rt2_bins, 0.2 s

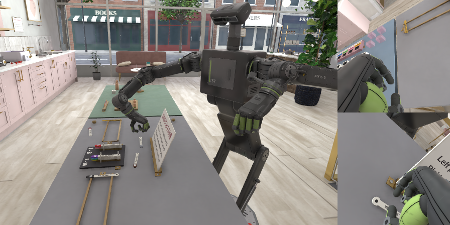R 405 -282 39, 1 0 -100, -87 50 -1, 8, tips 17 30 107, 18 63 108, 6 43 74, -10 40 66, -21 39 59. L 429 371 266, 1 0 -100, -98 19 -1, 8, tips 17 -30 107, 18 -64 108, 7 -43 74, -10 -40 66, -22 -39 60. Base. Camera 1038 720 561, -61 -73 -32, -77 64 2

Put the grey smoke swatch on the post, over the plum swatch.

0 128 129 124 128 128 128 234 128 128 128 128 128 128 128 128 128 128 128 128 128 128 128 128 128 128 128 128 128 233 128 128 128 128 128 128 128 128 128 128 128 128 128 128 128 128 128 128
